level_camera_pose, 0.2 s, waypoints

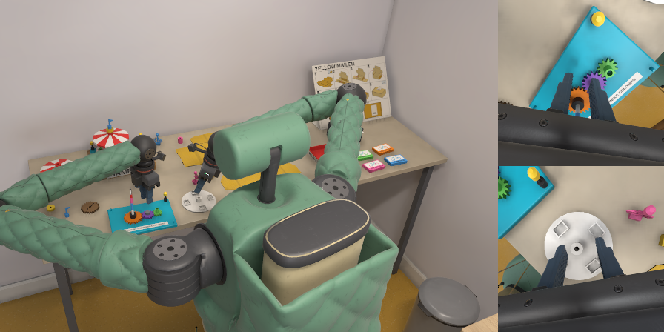R -117 1089 1395, -36 93 4, 11 0 99, 41. L -294 1089 1312, 0 100 0, 68 0 -73, 24. Camera 1155, 4 58 82, 100 -6 0
R471772599464593504511500599041 L426772578500600500568500427024

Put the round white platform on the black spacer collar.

R471777595458591499499500600041 L405769590500600500568500427028
